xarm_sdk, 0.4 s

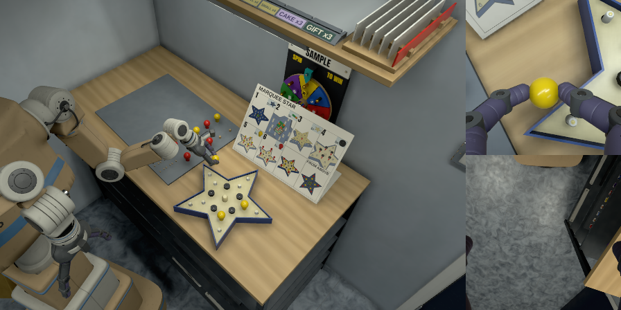R 346 -21 363, 0 0 -100, 0 100 0, 126, tips 0 -74 146, 0 74 147. L 372 577 91, 42 36 -83, 64 -77 -1, 22, tips 0 20 145, 0 -19 146. Base. Camera 777 -189 1158, -25 58 -77, 91 41 1
right.set_servo_cartesian([346.3, -20.8, 363.5, -179.8, -0.1, -180.0])
right.set_gripper_position(850)
right.move_thumb(0.0, -74.4, 146.1)
right.move_index(0.0, 73.6, 146.7)
left.set_servo_cartesian([372.4, 577.1, 91.1, -179.4, -33.4, 39.4])
left.set_gripper_position(151)
left.move_thumb(0.0, 20.3, 145.0)
left.move_index(0.0, -18.7, 146.1)
base.move(0.0, 0.0, 0.0)

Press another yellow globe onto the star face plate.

right.set_servo_cartesian([346.6, -20.8, 363.5, -179.9, 0.0, -180.0])
left.set_servo_cartesian([394.8, 454.0, 89.9, -180.2, -33.3, 29.2])
left.set_gripper_position(53)
left.move_thumb(0.0, 9.4, 140.8)
left.move_index(0.0, -0.8, 139.7)
base.move(-0.3, -0.2, 0.0)
